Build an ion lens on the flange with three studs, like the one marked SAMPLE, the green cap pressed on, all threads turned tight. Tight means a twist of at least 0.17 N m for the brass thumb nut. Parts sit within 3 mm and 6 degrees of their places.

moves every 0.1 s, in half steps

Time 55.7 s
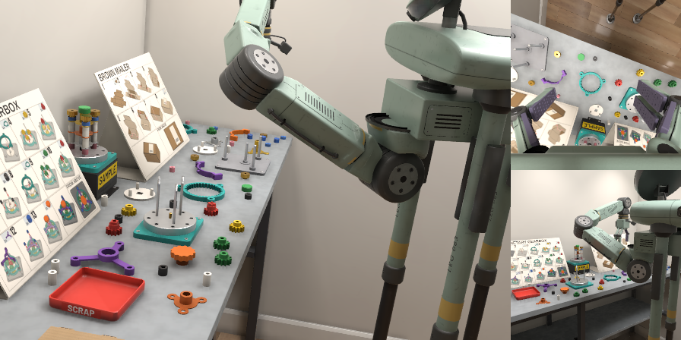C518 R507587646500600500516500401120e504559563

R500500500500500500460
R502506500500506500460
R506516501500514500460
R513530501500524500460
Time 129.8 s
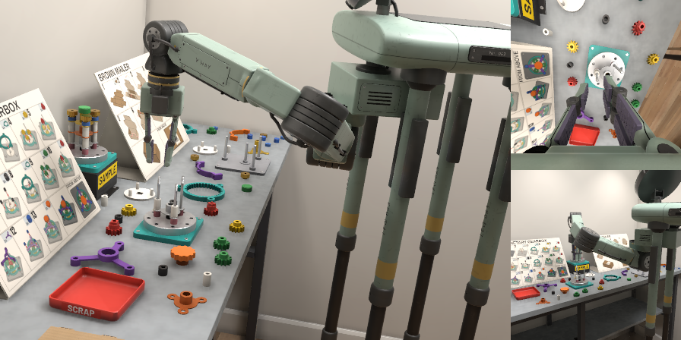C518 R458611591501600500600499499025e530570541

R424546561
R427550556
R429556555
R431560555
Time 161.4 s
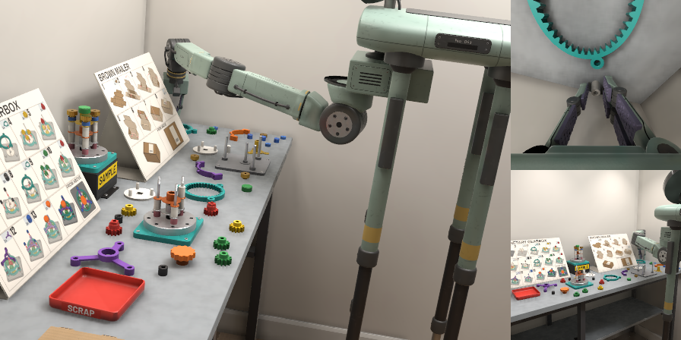C518 R446645817495596527401500484022e490588720

R500504500
hold
hold
hold
hold
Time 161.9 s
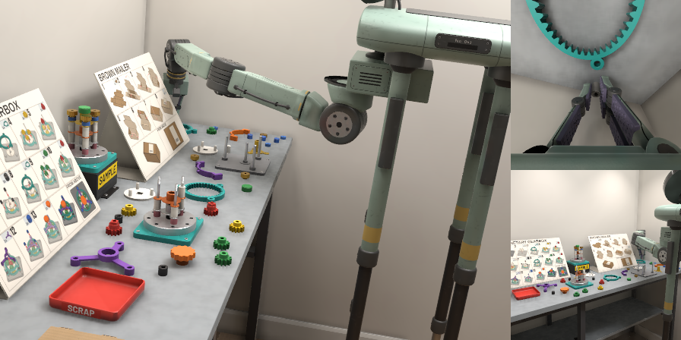C518 R446645817495596527401499484013e490589720

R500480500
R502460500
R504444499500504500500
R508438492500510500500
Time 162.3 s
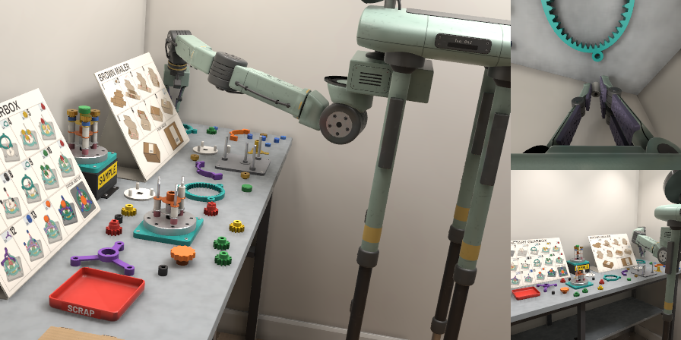C518 R447638817495596527401499485013e491585720

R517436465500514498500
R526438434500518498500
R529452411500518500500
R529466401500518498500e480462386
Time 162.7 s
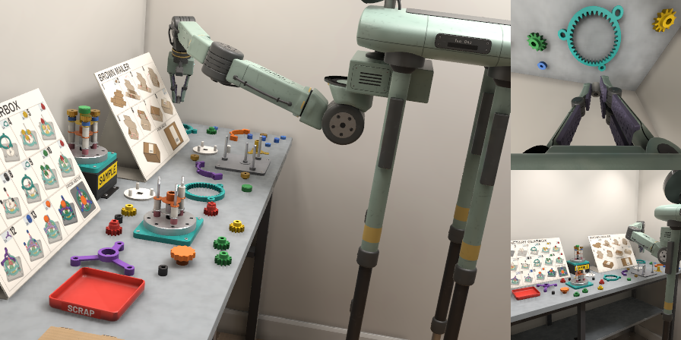C518 R453624802498596528400499498014e487577705

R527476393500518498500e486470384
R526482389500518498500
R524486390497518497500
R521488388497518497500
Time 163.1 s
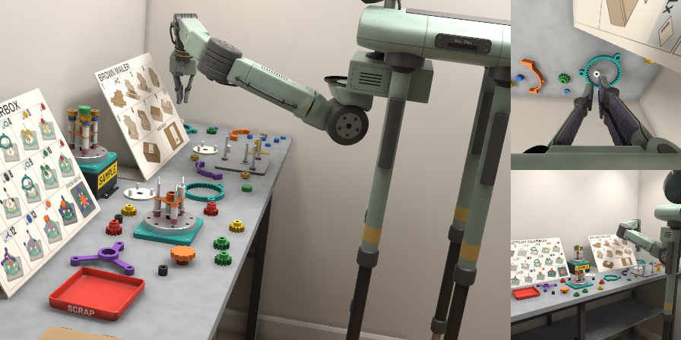C518 R458620779502596527401499511008e486572680

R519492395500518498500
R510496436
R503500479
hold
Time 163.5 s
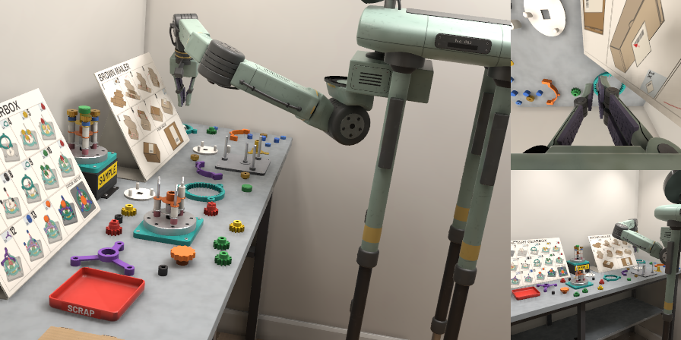C518 R460619768504596528402499517008e487571666

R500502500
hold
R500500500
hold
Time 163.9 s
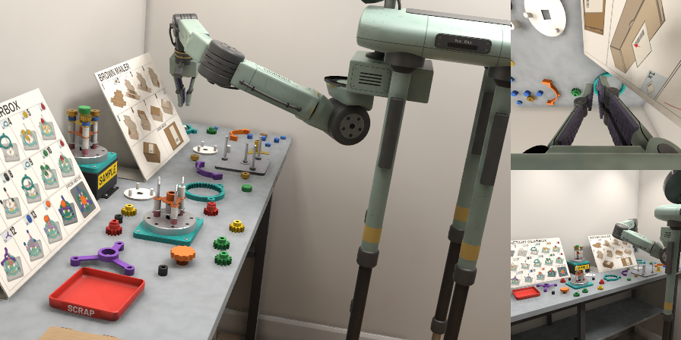C518 R460619768505596527402500518008e487571666

hold
R500510516494494501492
R500520537490488502500
R502528563486484501500
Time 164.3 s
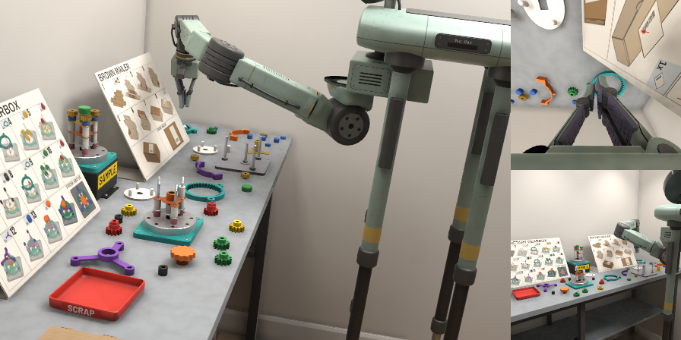C518 R460622773503597523401500512000e487570671

R503532583482480502500
R504538596480480503500
R504542596482480502500
R503554573484480500500
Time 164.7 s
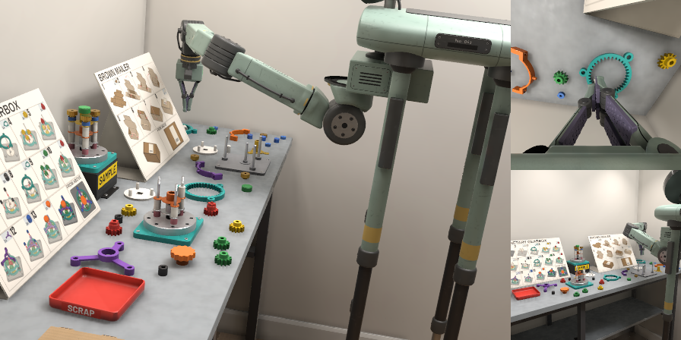C518 R461631792500600509400500497000e487571697

R503562551484480500500e515524593
R502554526486484501500e518504561
R500538510492490500500e518488533
R498526500e509490512
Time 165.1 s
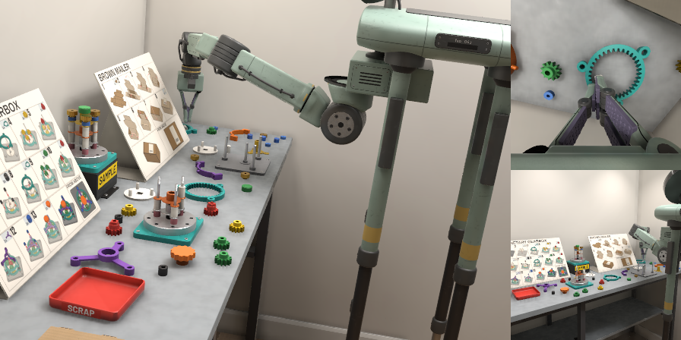C518 R461640797500600500401500488000e491573712

R498522499e501498506
R500516500
R500508500
R500504500
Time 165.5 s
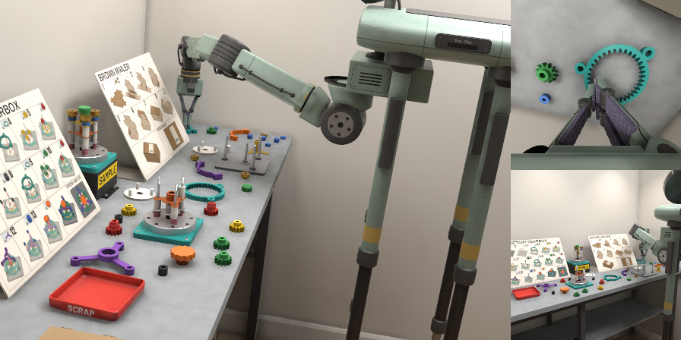C518 R461644797500600500401500487000e491573712

hold
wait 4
R502500501
hold
hold
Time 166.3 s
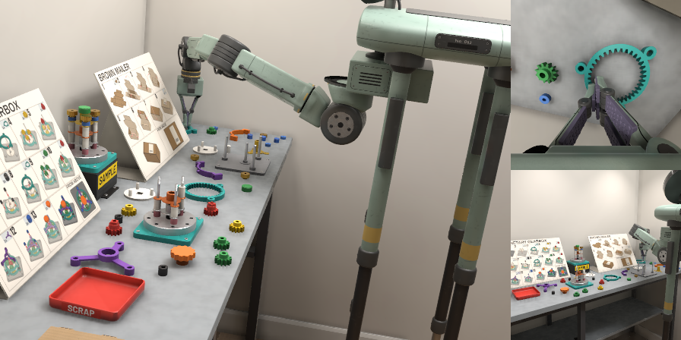C518 R461644797500600500401500487000e491573712

hold
hold
R500502500
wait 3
R500502500
hold
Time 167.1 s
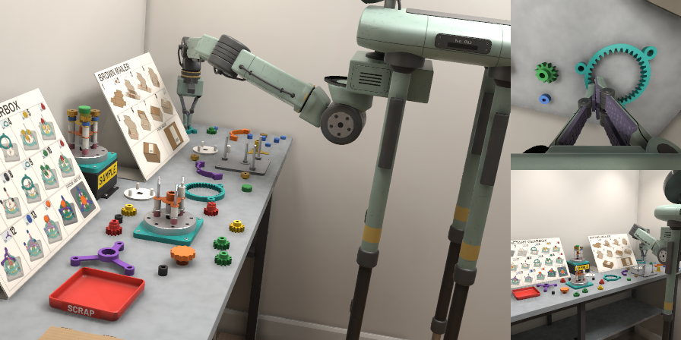C518 R461644797500600500401500487000e491574712

R500502500
hold
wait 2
R496502499
R489502496
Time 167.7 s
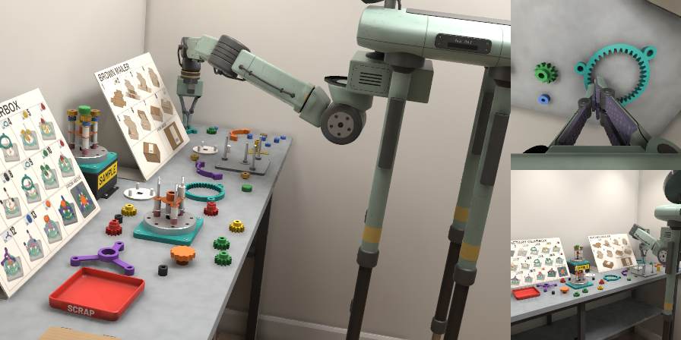C518 R460644797500600500401500488000e491574712

R483504496
R480504494
R480504494
R480502494
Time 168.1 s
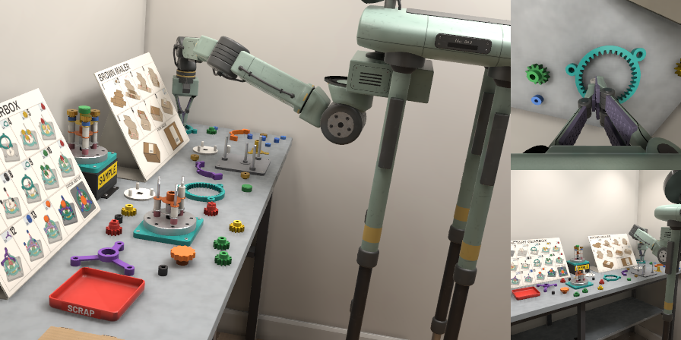C518 R457644796500600500401500487000e491575713

R478504495
R483504496
R487504497
R489504498
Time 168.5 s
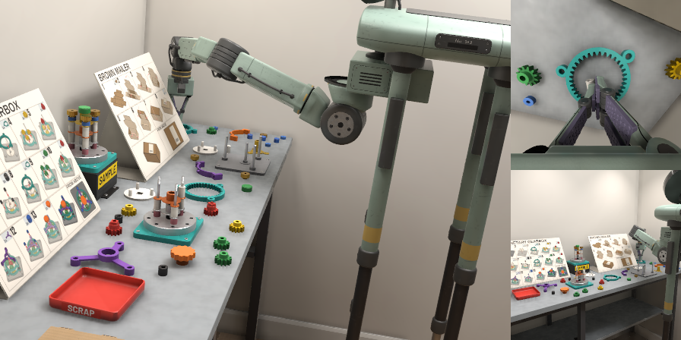C518 R453644795500600500401500487000e490576713

hold
hold
R500496500
R500488500500500502525
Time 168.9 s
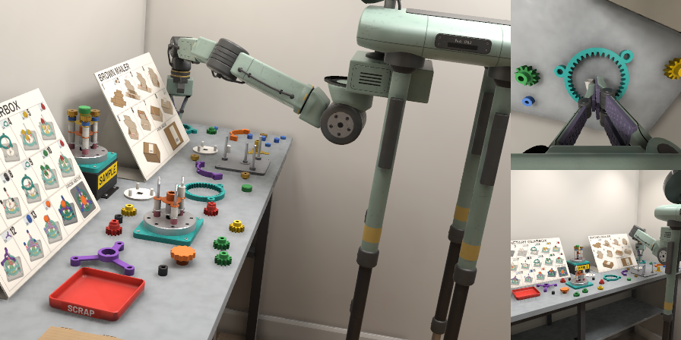C518 R453644795500600500401500488000e491576713

R503476497507500503500
R507472494513500501500
R508480490517500502500
R510490490519500502500
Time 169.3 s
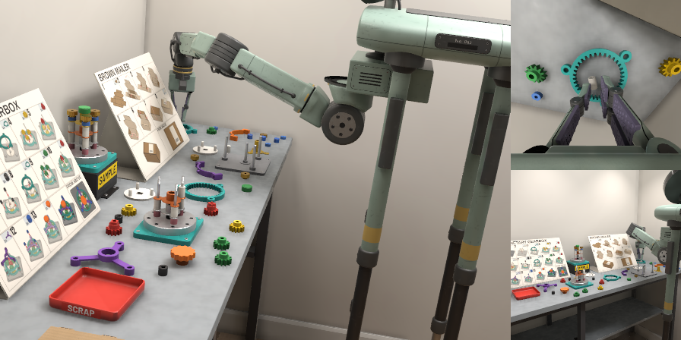C518 R454640794498599510401499487021e489572706

R508496492517500502500
R503500497
hold
hold
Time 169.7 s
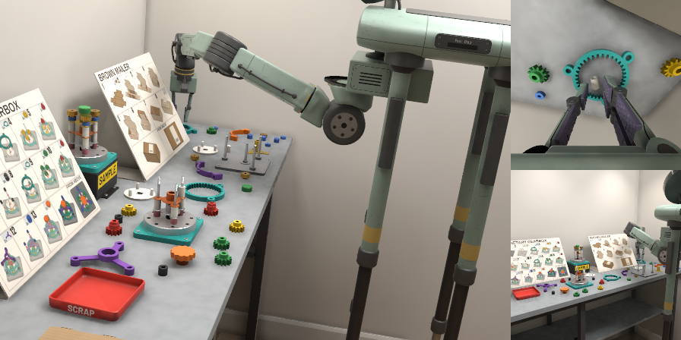C518 R455639793497599516401499487025e488570699

hold
R502508500502496500500e507484503
R503516497502492500500e511474504
R503520497500494500500e507484504
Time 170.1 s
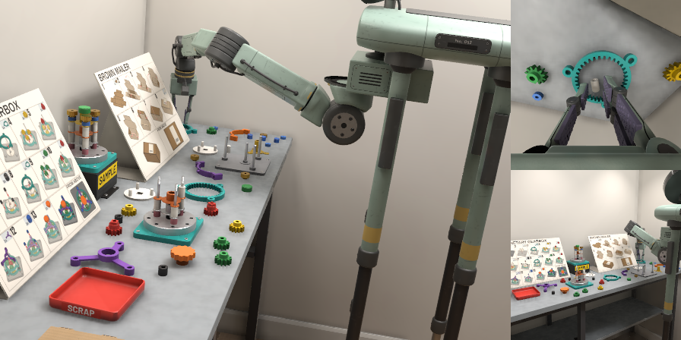C518 R455642793497599516401500484025e490567699

R501522498e501498504
R500522500e499504502
R500516500500500500484e499504502
R500510500
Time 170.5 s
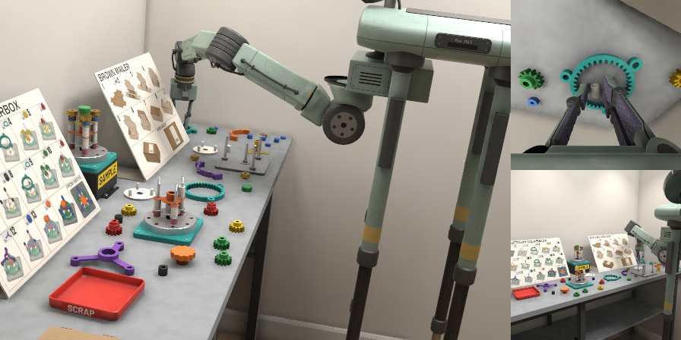C518 R456645793497599516401500484025e490567700

hold
hold
R500500500
hold
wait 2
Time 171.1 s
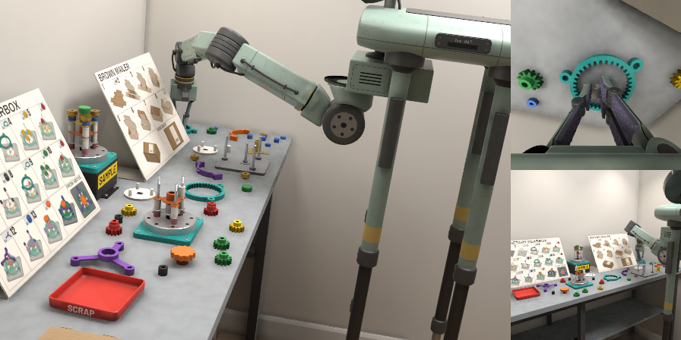C518 R456646793497599516401500484013e490567700

hold
R500486500
R500474500500502500500
R500468498498510500500
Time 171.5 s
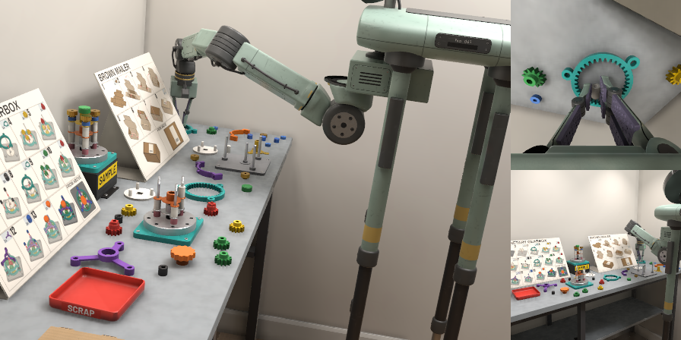C518 R456642792497599516401500485013e490566700

R501470498496518499500
R507468494491528498500
R510468491487534499500
R514468489486536501500e501506512
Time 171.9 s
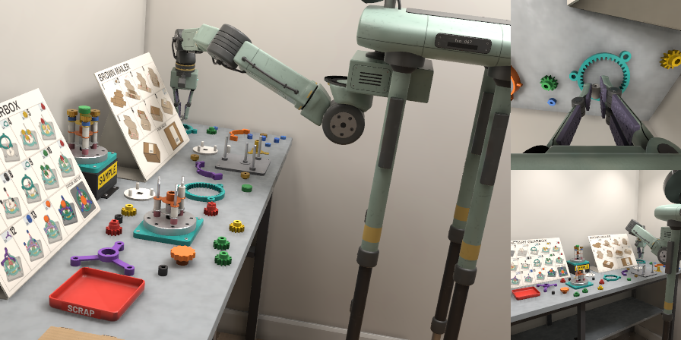C518 R457637791500599510400500503013e491566702

R521468485484536502500e496514507
R528472479482534502500e495514503
R533474476481532504500e496510501
R539480475479532507500
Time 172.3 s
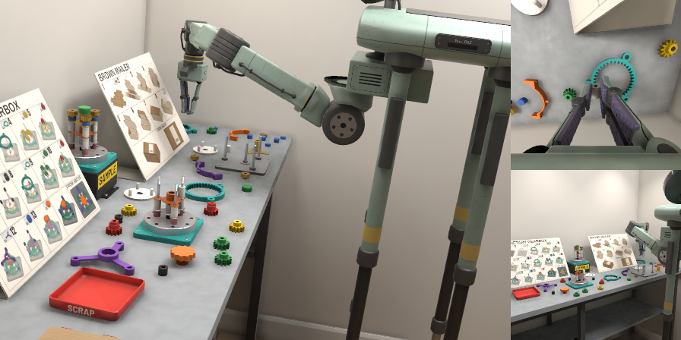C518 R463630786498600496405500531013e490568702

R543484472477532507500e502496500
R547488471478532509500e500500498
R547494471479530509500e503492497
R547496471480528511500e510480498
